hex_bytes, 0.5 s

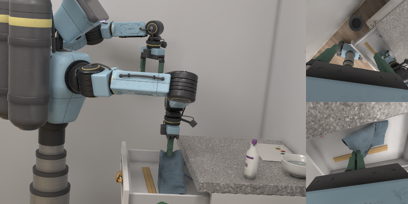R 113 577 1705, 0 100 0, 8 0 -100, 3. L 16 308 1999, 0 100 0, 66 0 -75, 110. Camera 1380, 2 21 98, 100 -8 0

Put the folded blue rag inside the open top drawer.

7F54F5A74800800800FFF800800800800800800000
